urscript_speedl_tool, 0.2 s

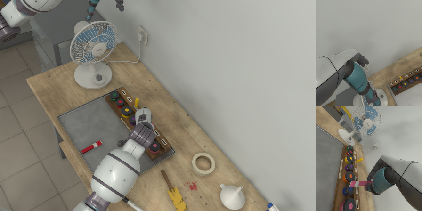R 99 1193 794, 35 89 28, -15 -24 96, 2, tips 22 42 154, 24 73 156, 9 56 79. L -116 790 1045, 0 100 0, -80 0 -60, 119, tips 21 14 152, 30 -130 154, 6 -130 154. Base. Camera 1371, 9 79 60, 99 -12 0

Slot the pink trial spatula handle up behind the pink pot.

speedl(in_tool([-0.147, -0.061, 0.064, -0.24, -0.60, -1.07]), a=5) # right
rq_move(255) # right
set_thumb([0.000, 0.000, 0.000]) # right
set_index([0.000, 0.000, 0.000]) # right
set_middle([0.000, 0.000, 0.000]) # right
speedl(in_tool([0.000, 0.000, 0.000, 0.00, 0.00, 0.00]), a=5) # left
rq_move(0) # left
set_thumb([0.000, 0.000, 0.000]) # left
set_index([0.000, 0.000, 0.000]) # left
set_middle([0.000, 0.000, 0.000]) # left
set_base([0.000, 0.000, 0.00])
